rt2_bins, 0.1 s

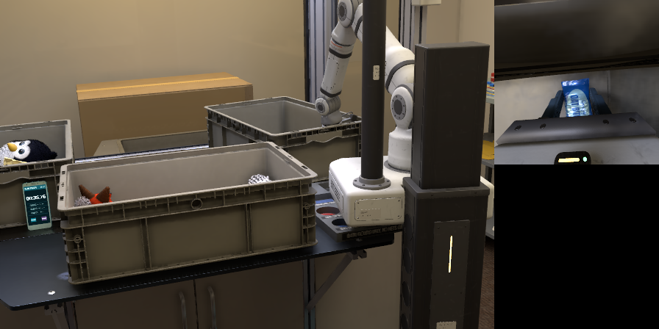R 580 105 29, 5 -20 -98, -92 -40 3, 50. Base. Camera -1403 472 626, 96 -2 -28, -3 -100 -5

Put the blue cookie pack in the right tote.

0 128 128 128 128 128 128 108 128 128 128
